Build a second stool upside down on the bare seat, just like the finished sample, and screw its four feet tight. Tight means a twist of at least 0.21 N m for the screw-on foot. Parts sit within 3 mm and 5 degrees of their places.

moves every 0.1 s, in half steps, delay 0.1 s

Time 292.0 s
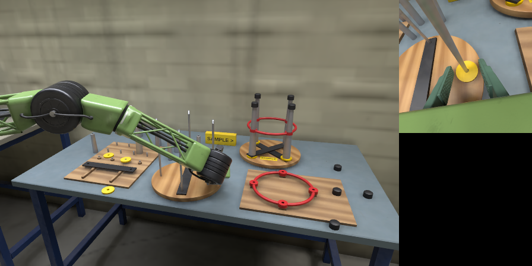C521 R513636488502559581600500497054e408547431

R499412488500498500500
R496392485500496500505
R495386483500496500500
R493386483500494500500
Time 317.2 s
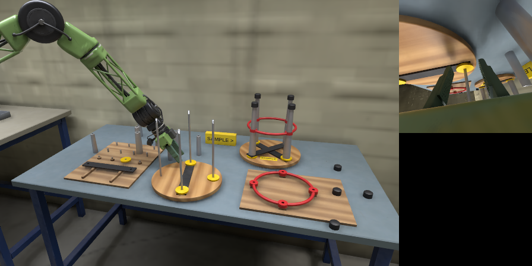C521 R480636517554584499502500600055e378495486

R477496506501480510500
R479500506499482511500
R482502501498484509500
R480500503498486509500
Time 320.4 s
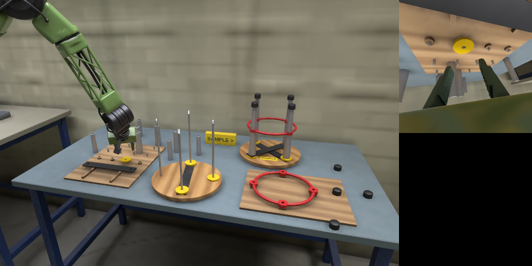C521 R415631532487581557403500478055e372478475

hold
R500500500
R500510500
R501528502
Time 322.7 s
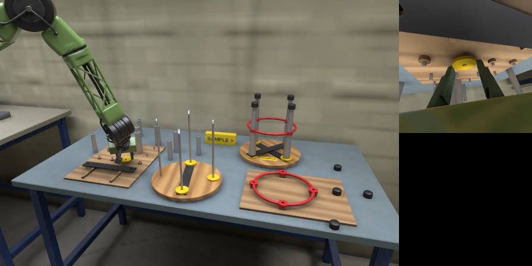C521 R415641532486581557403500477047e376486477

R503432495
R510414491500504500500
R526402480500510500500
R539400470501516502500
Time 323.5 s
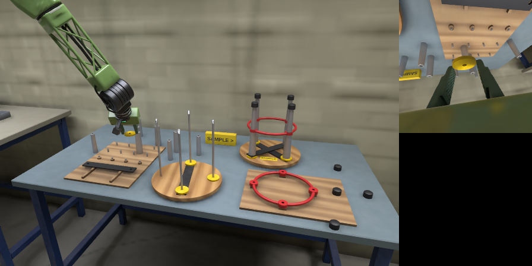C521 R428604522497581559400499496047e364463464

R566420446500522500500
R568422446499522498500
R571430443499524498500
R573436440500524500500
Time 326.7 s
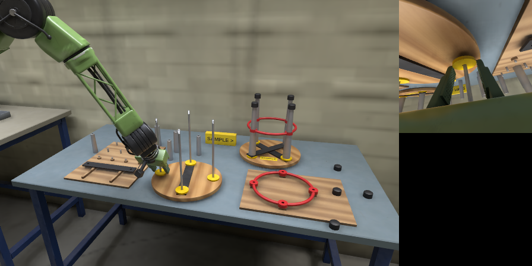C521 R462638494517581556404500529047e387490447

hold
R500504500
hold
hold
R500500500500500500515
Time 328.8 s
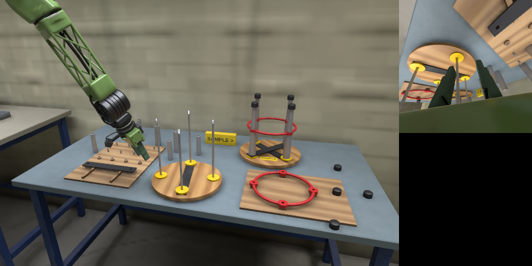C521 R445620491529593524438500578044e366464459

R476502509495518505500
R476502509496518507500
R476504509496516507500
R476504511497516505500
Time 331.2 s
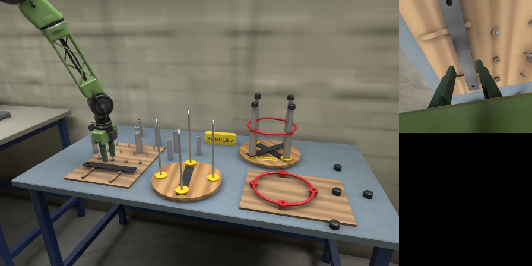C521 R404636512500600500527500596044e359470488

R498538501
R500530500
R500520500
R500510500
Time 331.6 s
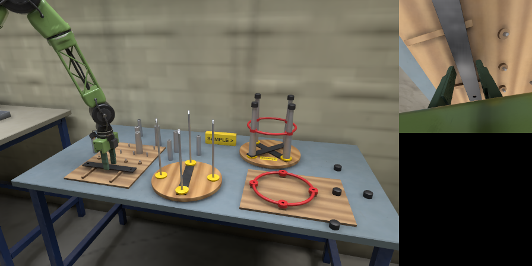C521 R404644512500600500527500596044e363475489

hold
R500498500500498500460
R500498500500498500460
R500500500500500500460
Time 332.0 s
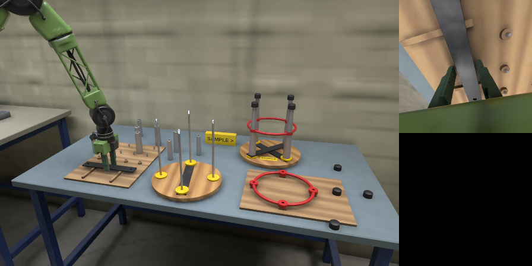C521 R404644512500600500526500596044e363475490

R500500500500500500463
hold
hold
hold
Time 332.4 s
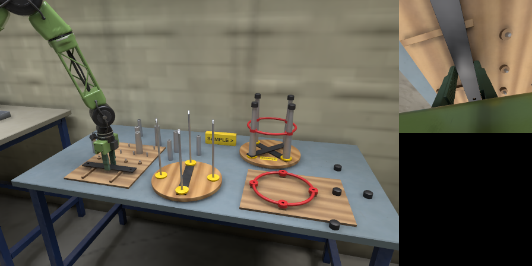C521 R404644512500600500526500597036e363475489

hold
R500484500
R500462500
R500430500
R503408497
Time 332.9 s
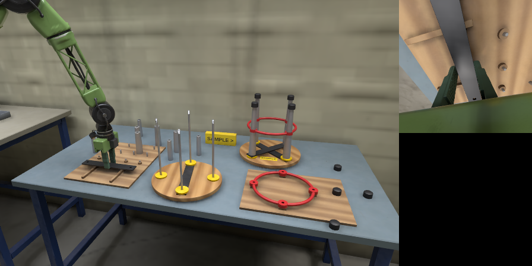C521 R404639512500600500526500597036e359469487

R507392494
R512388492500498500500
R520390488
R526392482500498500500
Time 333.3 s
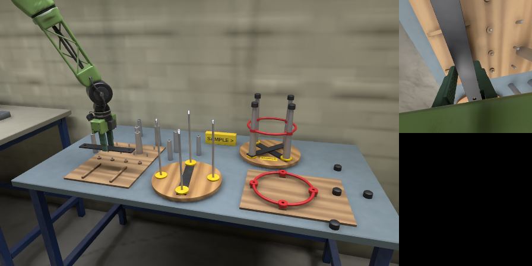C521 R405618511500600500525500597036e351457482

R537394475500496500500
R544400471
R554410464500498500500
R565420457500498500500
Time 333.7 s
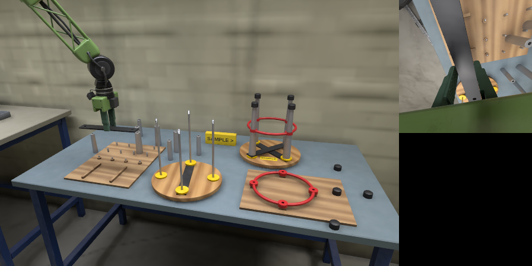C521 R413595506500600500523500597036e343446472

R573432450500498500500
R580446446500498500500
R586460443500496500500
R591472439
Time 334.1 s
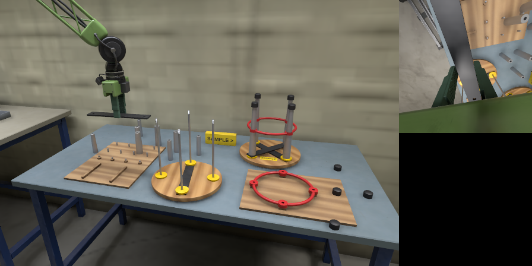C521 R429580495500600500521500598036e345444463

R592482437499498498500
R590490437499498498500
R585494441500498500500
R579498447
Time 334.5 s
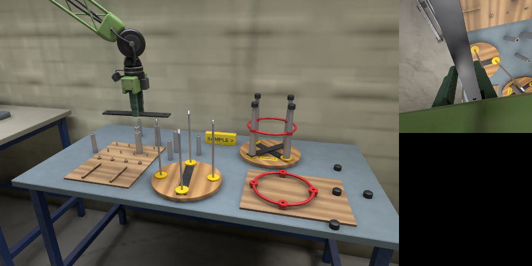C521 R449575481500600500519500598036e355450455

R558500461
R537498475
R517498487
hold
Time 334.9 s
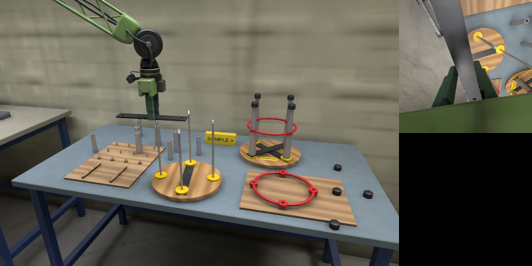C521 R462575472500600500519500598036e363458450

hold
hold
R500496500 B501500500
B509498503
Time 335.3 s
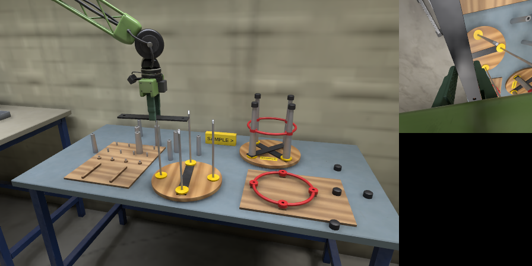C521 R463576472500600500519500598036e364458449

B523493508
B537489512
B546487515
B547485516
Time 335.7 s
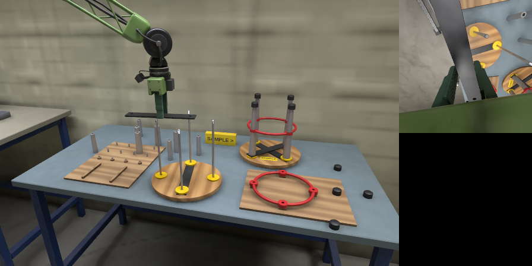C521 R471575476500600500517500599036e372458452

B542486514
B532489511
B518494506
hold
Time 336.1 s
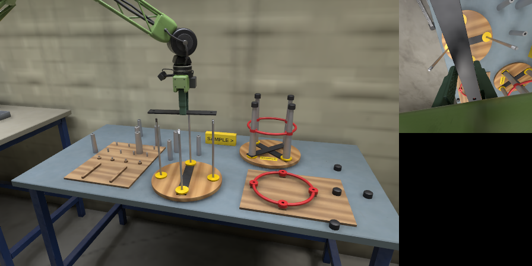C521 R488576486500600500512500599036e390458458

hold
hold
hold
hold
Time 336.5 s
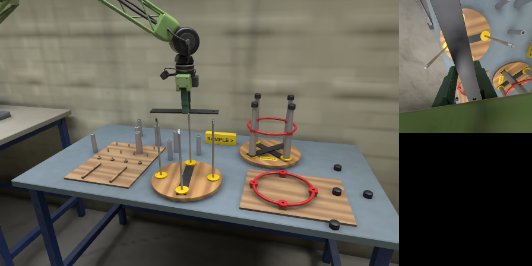C521 R489575487500600500512500599036e391458458

hold
R499504502
R497512503
R497514503
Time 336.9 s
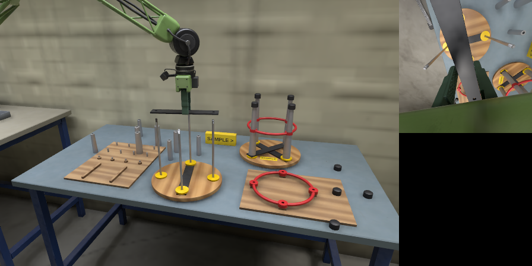C521 R489577487500600500512500599036e392458458

R499512502498498501500
R499512502
R498514501
R499514498
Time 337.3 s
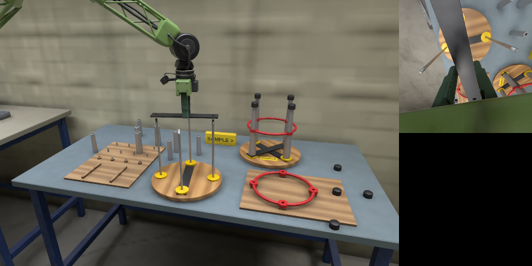C521 R489581488500600499511501599036e393460459

R500514500
R500518500
R500522500
R500536500
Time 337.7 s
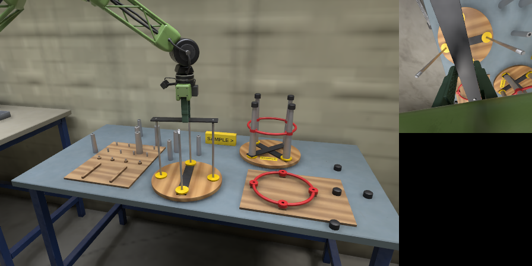C521 R489584488500600499511501599036e394461460

R500552500
R500570500
R500584500
R500590500
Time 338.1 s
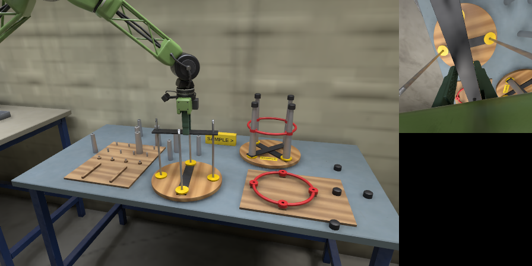C521 R489601488500600499511501599036e400469461

R498588499
R498588501
R500588500
R500588500
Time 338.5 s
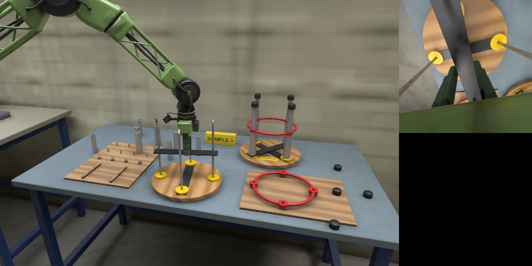C521 R489619488500600499511501599036e405477463

R500586500
R500572500
R500556500
R498536499
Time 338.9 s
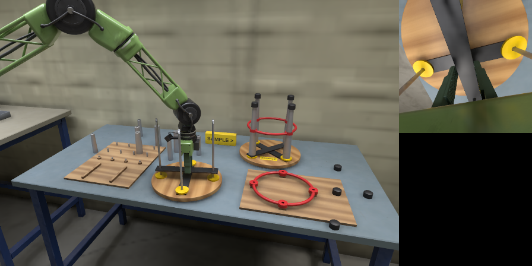C521 R489637488500600499511501599036e412489465

R498522499
R500508500
hold
hold
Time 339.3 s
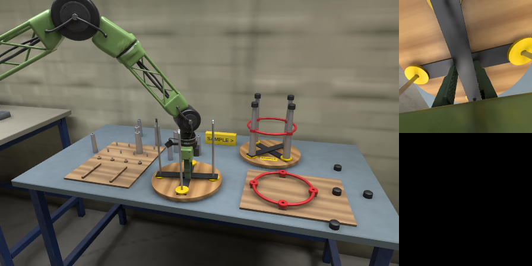C521 R489642488500600499511501599036e414493466

hold
R498500501500500500514
R498500501500500500508
hold
hold
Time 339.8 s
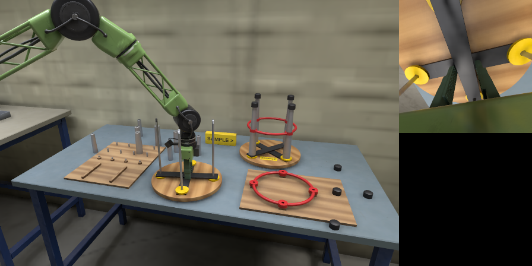C521 R489642488500600499511501599044e414493466

R500498500
R496482507499496498500
R491466519501490496500
R486460537500476492500
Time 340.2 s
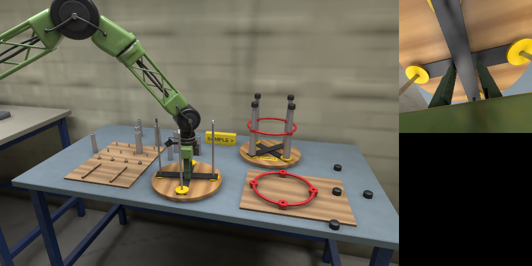C521 R488640488500600499510501599044e413492466

R483464550501460487504
R479468558502452485500
R480470553503450482500
R480474553504450484497
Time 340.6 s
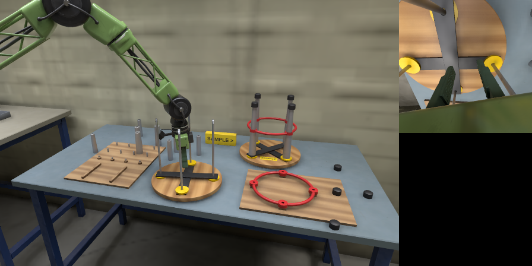C521 R484632499509600501483500599048e406483472

R480474555506452486500
R482474553508454485500
R481478551509456487500
R482480547507460490500
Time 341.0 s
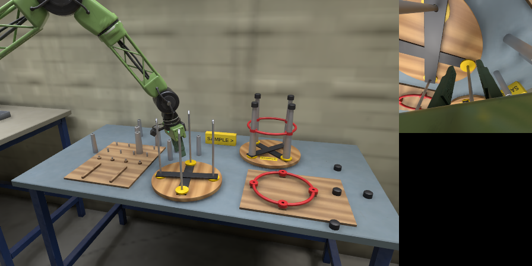C521 R480626511519598511448500585045e400476476

R485482542508462492500
R484484538509466493500
R486484537509468493500
R484482540509466493500
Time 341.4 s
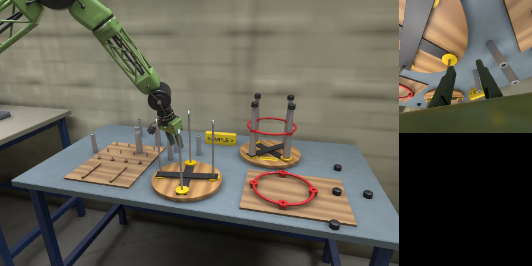C521 R476622520521595523426500567045e396472477

R482482540510466493500
R481482543511464495500
R478482546513460494500
R475480553515456496500
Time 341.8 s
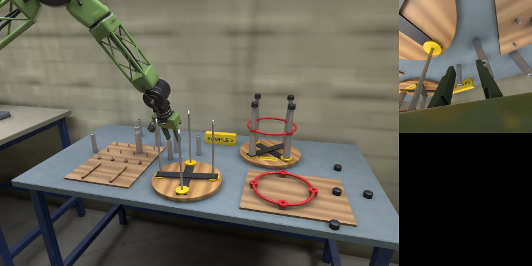C521 R472618529518592535411500545045e395470478

R470476556515452496500
R468476557516448498500
R466476557516448500500
R465476562517452501500
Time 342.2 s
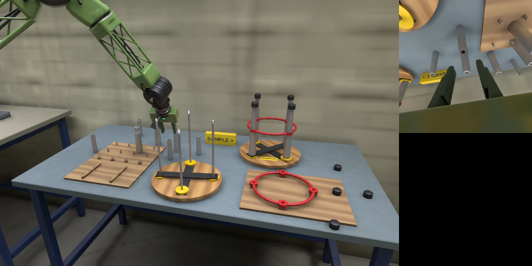C521 R464613543503586551400500506045e394471480

R461472569515456502500
R456470581511470501500
R452468595507484502500
R450470601
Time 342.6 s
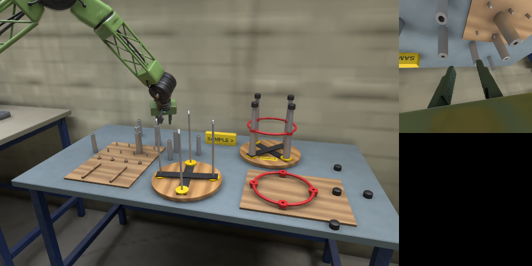C521 R455606559487581557402500478045e391472488

R454482596
R463506577
R474528555
R487542529
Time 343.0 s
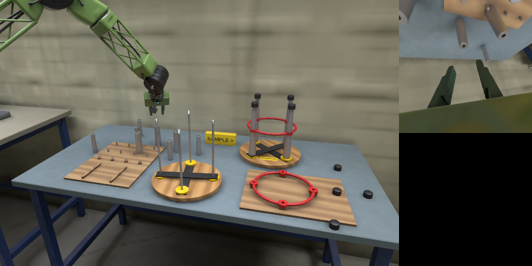C521 R446605578486581557403499477045e386473499

R494542510
R500528500
hold
hold
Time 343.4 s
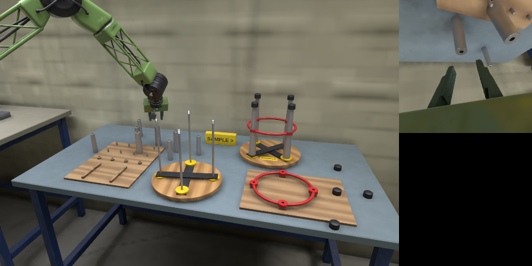C521 R445612581486581557403499477045e388477501

hold
R502518499
R502538499
R502556501
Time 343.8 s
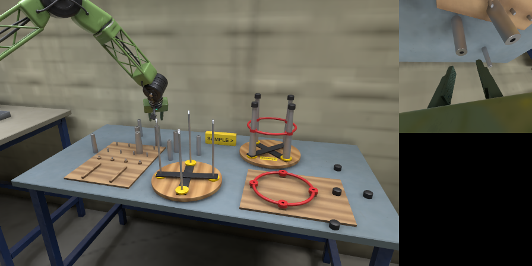C521 R445613581486581558403500477045e388478501

R502560499499500498500
R502552499
R500538500
R500524500
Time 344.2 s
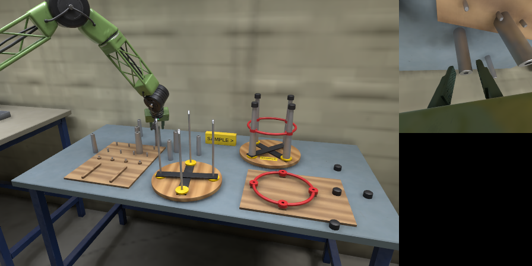C521 R445626581486581557403500477045e392486504

R500516500
R500510500
hold
hold
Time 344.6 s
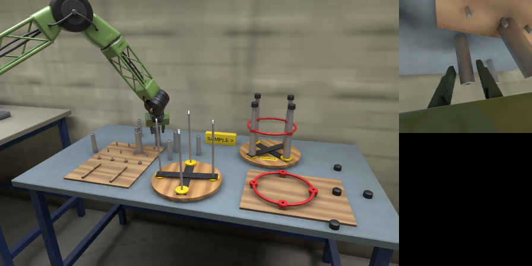C521 R445630581487581557403500477045e393489505

R499500498500500500460
R499500498500500500460
R500500500500500500460
R500500500500500500464
R500500500
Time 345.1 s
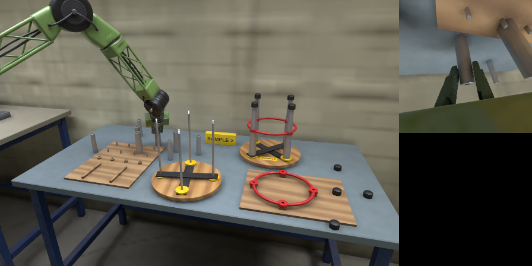C521 R445630581487581557403500477026e393488504

hold
hold
hold
R500482500
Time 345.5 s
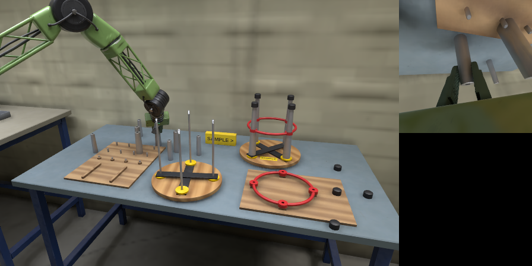C521 R445630581487581557403500477025e393488504

R501462496
R508444475
R518436451
R524428429500502500500
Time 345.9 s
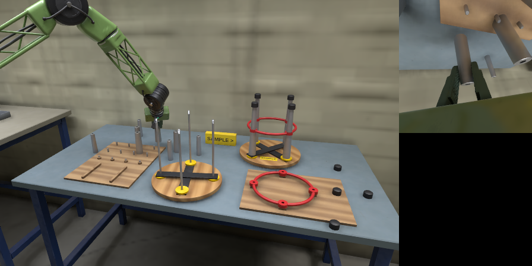C521 R446621577487581557403500477025e392483502

R525426420500506500500
R528430415498506501500
R528432413498506501500
R529434411500506500500
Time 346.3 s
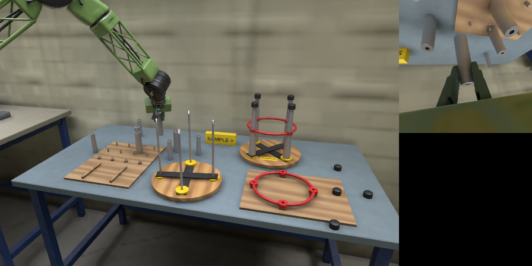C521 R453605559489581557402500481025e390470488

R528434409501508502500
R530438408501508502500
R530438408500506500500
R530440408500506500500
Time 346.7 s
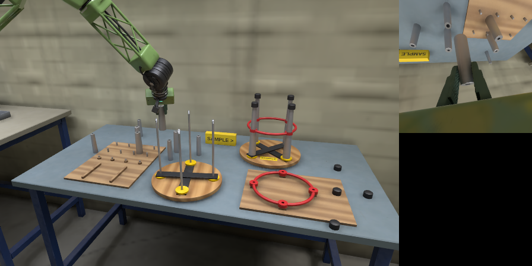C521 R459590539492581558401500487025e388460472

R530442408500506500500
R531446404500508500500
R531446404500508500500
R533450403500506500500
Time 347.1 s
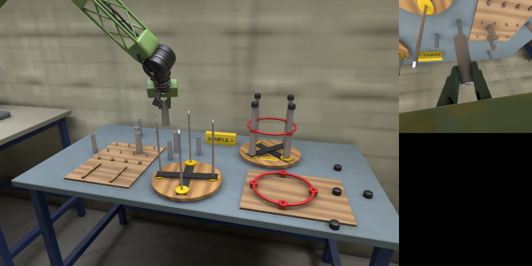C521 R466578518496581559400500493025e386452458

R533452402500506500500
R532454400500508500500
R532456400500508500500
R534462399498506501500
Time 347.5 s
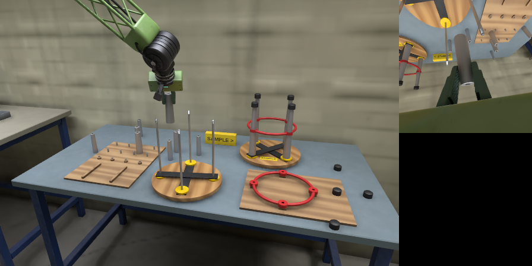C521 R475566493499581559400500499025e384446440

R533468397498506501500
R533474402500506500500
R528482409
R522490431
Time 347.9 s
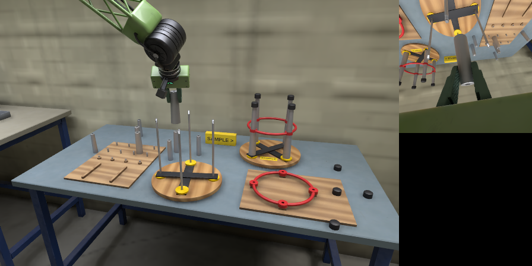C521 R482560471501581559400500502025e385446428

R515498456
R507498479
R502498493
hold
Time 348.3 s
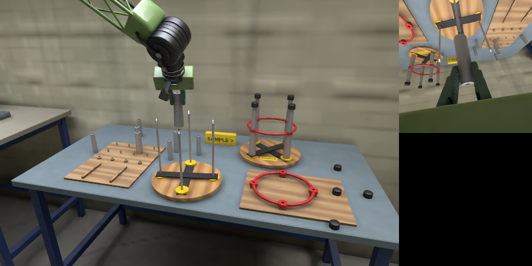C521 R484560465501581559400500502025e386447425

hold
R498506501
R498514501500502500500
R498518501
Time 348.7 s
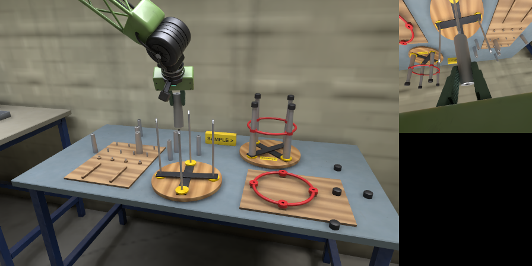C521 R484561465501581559400500502025e386447425

R498516501
R500516500
R500520500
R500532500
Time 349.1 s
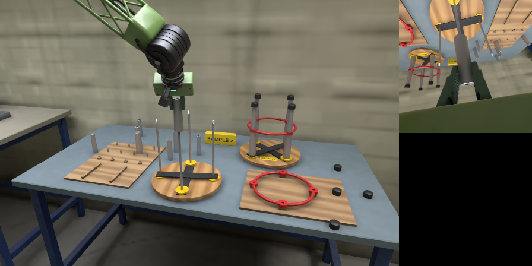C521 R484565465502581559400500503025e388448425

R500546500
R500568500
R500584500
R500590500
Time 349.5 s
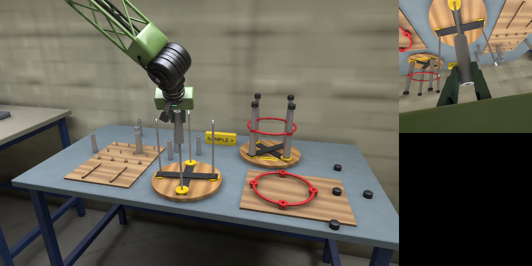C521 R484580465502581559400500503025e394455425

R500592500
R500592500
R500592500
R500592500
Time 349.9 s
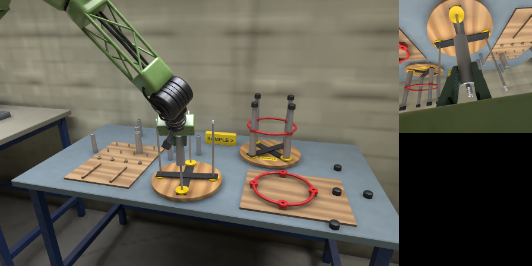C521 R484598465502581559400500503025e401463425

R500590500
R500578500
R500560500
R500538500
